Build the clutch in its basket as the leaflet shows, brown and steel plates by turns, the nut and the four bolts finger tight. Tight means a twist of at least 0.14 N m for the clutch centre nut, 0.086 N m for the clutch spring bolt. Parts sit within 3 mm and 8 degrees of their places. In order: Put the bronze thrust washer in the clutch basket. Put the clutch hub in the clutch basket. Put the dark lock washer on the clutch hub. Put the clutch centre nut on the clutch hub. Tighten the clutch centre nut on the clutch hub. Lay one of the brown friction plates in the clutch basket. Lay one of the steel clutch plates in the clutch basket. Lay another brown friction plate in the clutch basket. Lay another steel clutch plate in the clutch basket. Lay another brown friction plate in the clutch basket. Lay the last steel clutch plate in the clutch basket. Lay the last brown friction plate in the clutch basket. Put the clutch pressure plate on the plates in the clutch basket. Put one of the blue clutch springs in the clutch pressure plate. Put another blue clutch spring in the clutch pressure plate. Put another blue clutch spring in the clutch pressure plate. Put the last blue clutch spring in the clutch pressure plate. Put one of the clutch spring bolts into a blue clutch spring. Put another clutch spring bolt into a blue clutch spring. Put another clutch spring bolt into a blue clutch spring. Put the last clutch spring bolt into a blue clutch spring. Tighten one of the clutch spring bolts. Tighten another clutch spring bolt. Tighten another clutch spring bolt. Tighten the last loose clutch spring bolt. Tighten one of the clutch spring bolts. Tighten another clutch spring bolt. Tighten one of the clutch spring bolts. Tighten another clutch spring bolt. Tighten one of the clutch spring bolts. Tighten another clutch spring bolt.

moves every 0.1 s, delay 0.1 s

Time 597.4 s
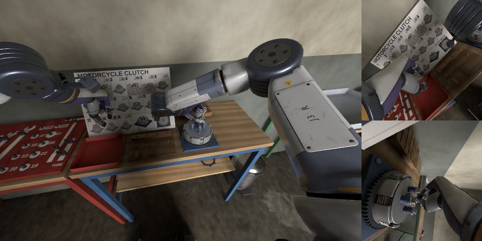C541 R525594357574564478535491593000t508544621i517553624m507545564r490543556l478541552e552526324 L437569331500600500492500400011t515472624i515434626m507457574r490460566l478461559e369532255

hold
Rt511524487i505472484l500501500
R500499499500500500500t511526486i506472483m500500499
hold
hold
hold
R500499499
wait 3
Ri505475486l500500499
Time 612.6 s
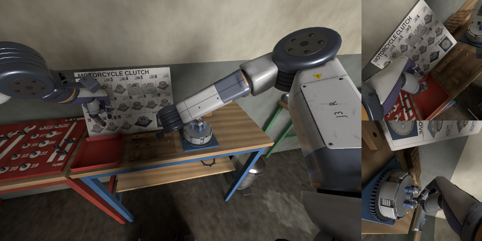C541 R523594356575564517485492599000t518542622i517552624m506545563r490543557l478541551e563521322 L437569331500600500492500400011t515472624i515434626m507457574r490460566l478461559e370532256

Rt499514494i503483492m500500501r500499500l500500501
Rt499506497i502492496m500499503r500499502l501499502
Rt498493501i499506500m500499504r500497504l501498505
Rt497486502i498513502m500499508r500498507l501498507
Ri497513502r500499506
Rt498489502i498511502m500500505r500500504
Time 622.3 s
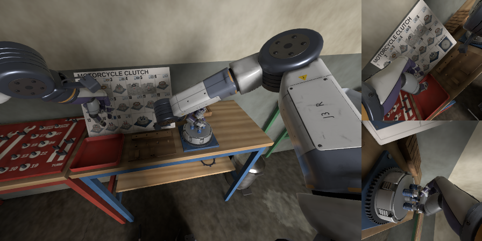C541 R525594356577564497510492599011t514529624i515565625m507544568r490541561l479540555e557522322 L437569331500600500492500400011t515472624i515434626m507457574r490460566l478461559e369532255

Rt501500500m500500505r500500502l501498503
Ri500499500m500500505r500500502l501499503
Rr500500502
Rt501500501r500500502
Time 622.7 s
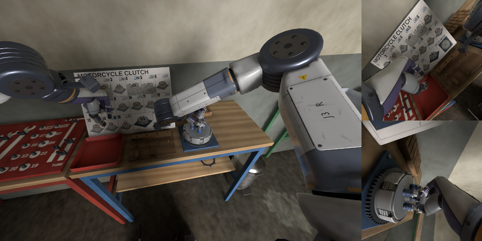C541 R525594357577564497510492599010t515529624i515565625m507544574r490541564l479538558e557522322 L437569331500600500492500400011t515472624i515434626m507457574r490460566l478461559e369532255

Rl500501501
Rt501501501
Rr500499501l500501501
hold
Rr500499501
R500498500
R500496500
R500494499500497500500t500500499
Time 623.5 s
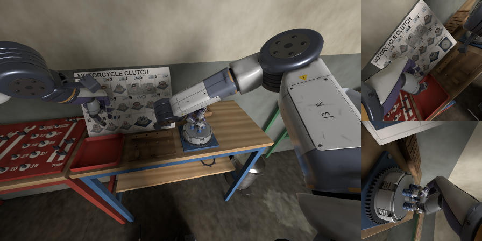C541 R525594356577564497510492599009t515530625i515565625m507544574r490540566l479539559e557522322 L437569331500600500492500400011t515472624i515434626m507457574r490460566l478461559e369532255

R500492498500491500500
R500492498500485500500
R500494497500481500500
R501496497500480500500
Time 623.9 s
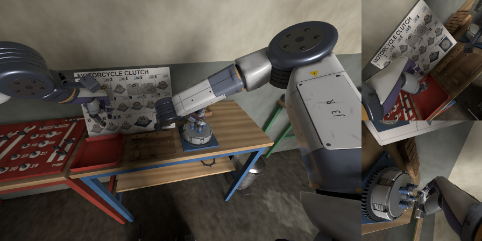C541 R525591356576564506498492600009t515530624i515565625m507544574r490540566l479539559e560519321 L437569331500600500492500400011t515472624i515434626m507457574r490460566l478461559e369532255

R501497497500479500500
R495499497500479500500
R486500495500481500500
R476502494500480500500
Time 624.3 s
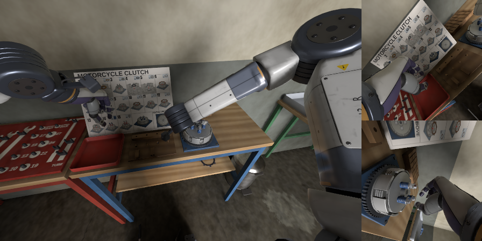C541 R524590356571564529469492595009t515530624i515565625m507544574r490540566l479539559e568515318 L437569331500600500492500400011t515472624i515434626m507457574r490460566l478461559e369532255

R470504494500477500500
R475507495500480500500
R486509497500489500500
R495510499499496501500
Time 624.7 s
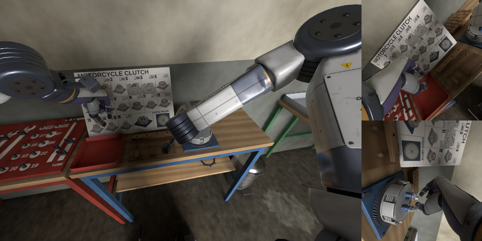C541 R513592354559563550441492580009t515530624i515565625m507544574r490540566l479539559e567515318 L437569331500600500492500400011t515472624i515434626m507457574r490460566l478461559e369532256

R499508500
R500505500
hold
hold
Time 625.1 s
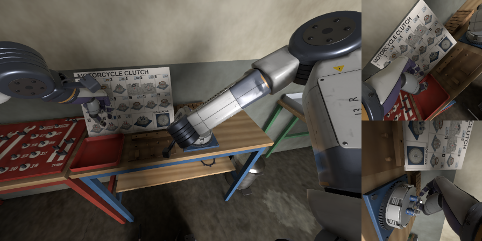C541 R512594354558564550439492579009t515530624i515565625m507544574r490540566l479539559e567516318 L437569331500600500492500400011t515472624i515434626m507457574r490460566l478461559e369532255

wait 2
Rt500504500i500495500
R500499501501499500500
Ri500495500
Rt500498500i501495500
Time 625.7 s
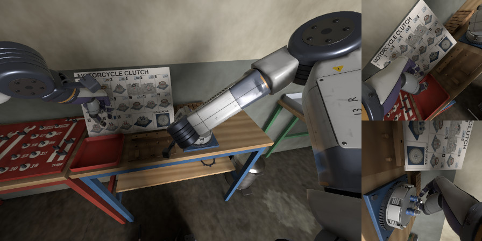C541 R512594354557564551439492579006t515531624i515561625m507544574r490540566l479539559e567516318 L437569331500600500492500400011t515472624i515434626m507457574r490460566l478461559e369532255

Ri501495500
Ri501495500
Rt501509498i501493497m500500499r500500499
R501501499500502499500m500500498r500501498l500500498
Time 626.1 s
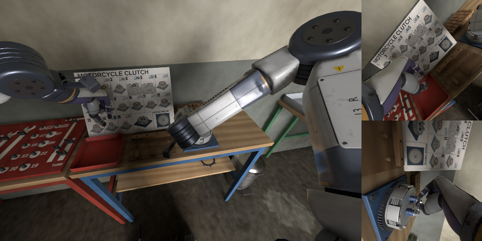C541 R512594354557564551439491579006t515529624i516557626m507544574r490540566l479539559e567516318 L437569331500600500492500400011t515472624i515434626m507457574r490460566l478461559e369532255

R500501500500508499500t501510498i501493497m500500497r500500497
R499501501500516500500t501508498m500500497r500500497l500500497
R499501502500520500500i502490497m500500497r500500497
R499501502500519500500t502509498i502489497l500501498
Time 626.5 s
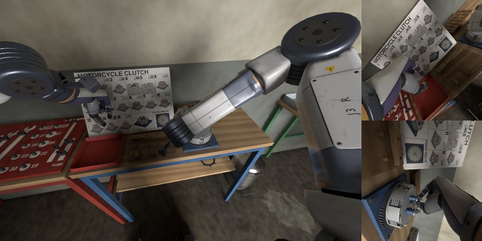C541 R512594354563564544448492585001t514534624i516557625m507544571r490540563l478539557e562517319 L437569331500600500492500400011t515472624i515434626m507457574r490460566l478461559e369532256

R499500501500512500500t502510498i502488496m500500498r500501498
R500501500t503511497i502487495
Rt503513496i502485494
Rt503514495i503484494
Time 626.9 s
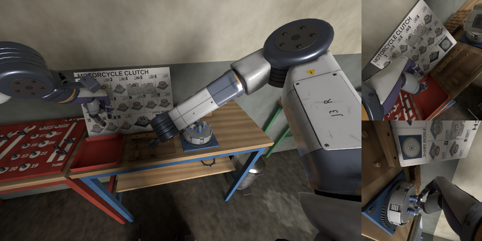C541 R512594354570564532465492593001t514534624i516557625m507544569r490541561l478540555e556518321 L437569331500600500492500400011t515472624i515434626m507457574r490460566l478461559e369532255

Rt503515495i503483494
Rt503516495i503482493m500500499l501500499
Rt504517494i503481492
Rt504518493i504480491r500501499
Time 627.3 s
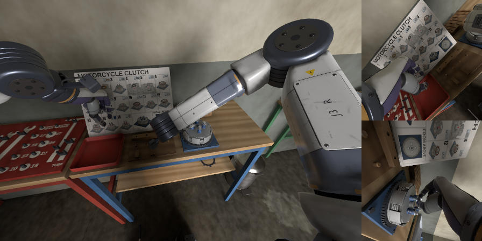C541 R512594354570564533464491593000t514535624i516556626m507544568r490541561l478540555e556518321 L437569331500600500492500400011t515472624i515434626m507457574r490460566l478461559e369532256

Rt504520493i504478491m500500499
R500502500499504500500t503521492i502477490l500500499
R500501502499512500500
R500501503500518500500t504522491i505475488m500500499r499500499
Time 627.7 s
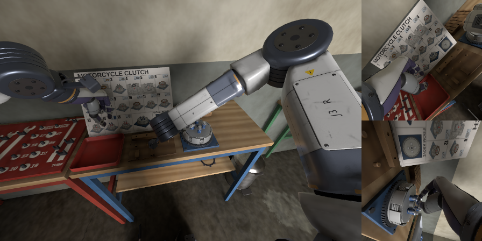C541 R512594354571564531466492594000t514535624i516556626m507544567r490542560l479540554e556519321 L437569331500600500492500400011t515472624i515434626m507457574r490460566l478461559e369532256

R500501503500521500500t504523491i505474488
R500501502500517500500t504525490i505473487r500500499
R500501501
Rt505527488i506472485m500500499r500501499l500501499
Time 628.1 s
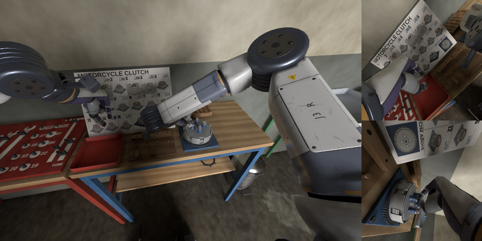C541 R512594355576564512491492599000t514535624i516556626m507544566r490542559l479540554e549522322 L437569331500600500492500400011t515472624i515434626m507457574r490460566l478461559e369532255

hold
Rt505528487i506470484m500501498r500500499
Rt505529486i506469483r500500499
Rt506530486i507468482l500500499
Rt506531485r500501499
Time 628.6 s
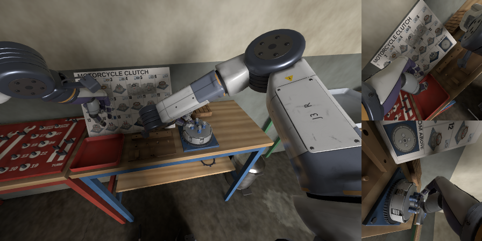C541 R512594355576564511493492599000t514536624i516556626m507545564r490542558l478541552e548522322 L437569331500600500492500400011t515472624i515434626m507457574r490460566l478461559e369532256

Rt506532485i507467481m500500499
R500501500500502500500t506533484i507466480r500500499
R500501501500509500500
R500501502500514500500
R500501502499511500500
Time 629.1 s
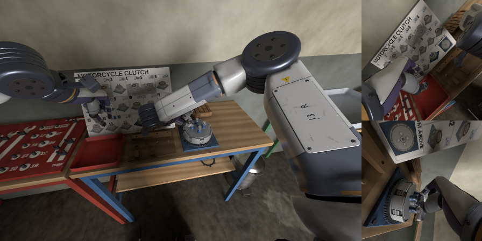C541 R512594355577564505501491600000t514536624i516556625m507545564r490543557l478541552e547523322 L437569331500600500492500400011t515472624i515434626m507457574r490460566l478461559e369532256

hold
hold
hold
hold
R500501501500508500500
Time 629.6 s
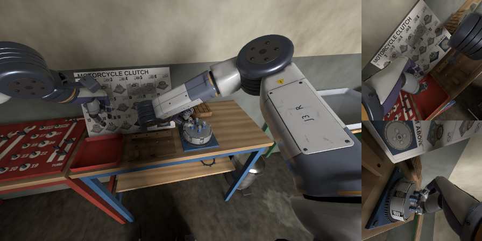C541 R512594355577564499508492599000t514536624i516556625m507545564r490543557l478541552e545525323 L437569331500600500492500400011t515472624i515434626m507457574r490460566l478461559e369532256

R501501502500515500500e488505500
R500501501500512500500
hold
R500501500
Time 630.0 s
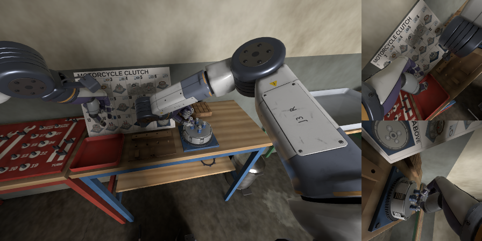C541 R512594355576564488522492597000t514536624i516556626m507545564r490543557l478541552e542526323 L437569331500600500492500400011t515472624i515434626m507457574r490460566l478461559e369532255

hold
hold
R500501501500508500500
R501501502500515501500e490506501
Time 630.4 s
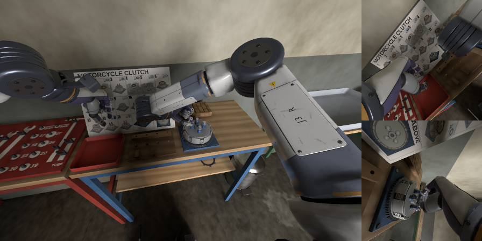C541 R512594355576564487524492597000t514536624i516556626m507545564r490543557l478541552e542526323 L437569331500600500492500400011t515472624i515434626m507457574r490460566l478461559e369532256

R500501502500512501500
R500501500500505500500
R500501500
hold
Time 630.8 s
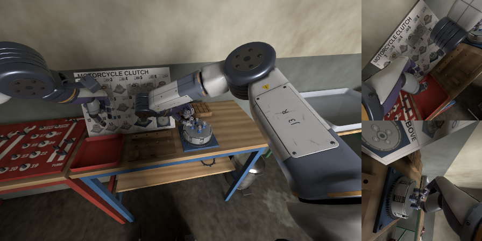C541 R512594355573564477537491593000t514536624i516556626m507545564r490543557l478541552e539528323 L437569331500600500492500400011t515472624i515434626m507457574r490460566l478461559e369532256

hold
R500501501500508500500e491498497
R501501502500515500500e484497495
R500501502500512500500
Rt507533483i507466480m500500499r500501499l500501499
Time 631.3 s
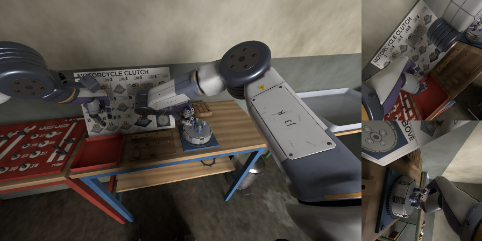C541 R512594355570564469547491588000t514536624i516556625m507545564r490543557l478541552e535527322 L437569331500600500492500400011t515472624i515434626m507457574r490460566l478461559e369532256

R500501500
hold
hold
R501501501500508501500e492497497
